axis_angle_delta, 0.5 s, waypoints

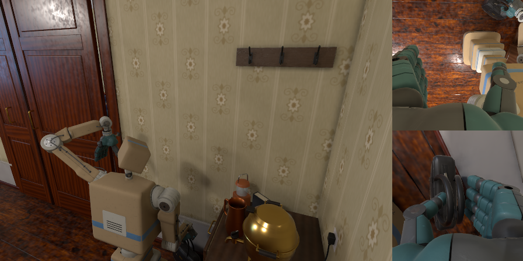R 512 -133 335, 42 20 -88, 83 -48 29, 38, tips 0 -34 180, 43 30 183, 14 30 183, -14 30 183, -43 30 183. L 279 339 1102, 0 0 -100, 0 -100 0, 156, tips 0 97 180, 43 -93 183, 14 -93 183, -14 -93 183, -43 -93 183. Camera -780 -718 1791, 88 34 -33, 36 -93 0

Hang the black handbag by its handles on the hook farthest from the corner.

right position: 0.0 0.0 0.0; gripper: 2.3; thumb: 0.0 0.8 0.0; index: 0.0 -0.8 0.0; middle: 0.0 -0.8 0.0; ring: 0.0 -0.8 0.0; little: 0.0 -0.8 0.0
left position: 0.0 0.0 0.0
